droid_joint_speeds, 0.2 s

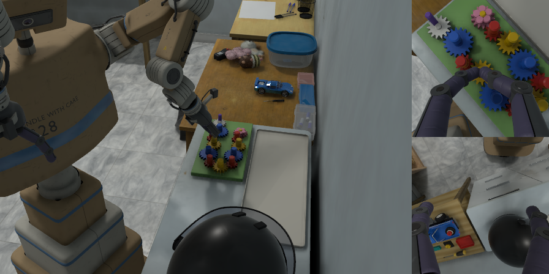R joints 167 11 -146 85 -85 72 37, 343 -277 358, 0 0 -100, 0 100 0, 126, tips 0 -74 146, 0 74 147. L joints 129 14 -137 131 -73 6 -5, 335 346 71, 14 50 -86, 96 -28 -1, 0, tips 0 6 146, 0 -7 147. Torso joints 433. Base. Camera 921 -544 856, -45 66 -60, 83 56 0

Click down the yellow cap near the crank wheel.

[0.00, 0.00, 0.00, 0.00, 0.00, 0.00, 0.00, 0.00, 0.000, 0.000, 0.000, 0.000, 0.000, 0.000, -0.13, -0.02, -0.04, -0.02, 0.02, -0.12, 0.05, 1.00, 0.000, 0.000, 0.000, 0.000, 0.000, 0.000, 0.000, 0.000, 0.000, 0.00]
